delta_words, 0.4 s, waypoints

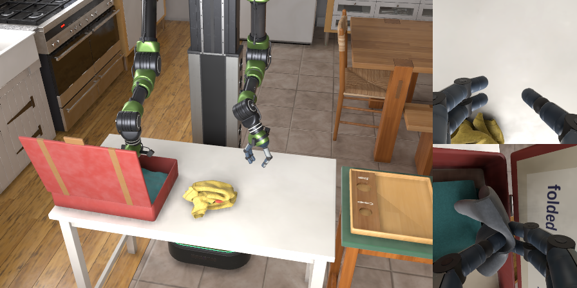R -343 1086 1369, -13 85 -52, -19 -53 -82, 0, tips 0 -7 142, 12 11 146, -12 10 145. L 154 1134 1546, 0 100 0, 79 0 -61, 40, tips 0 29 145, 12 -28 146, -12 -28 146. Base. Camera 1232, -1 56 83, 100 1 0

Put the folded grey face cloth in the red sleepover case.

R right 22 down 66 away 94 tipaway 1 tipright 1 open 1t500522487i500478488m500480490 L right 0 close 1t500500500i500499500m500500500 B500500500
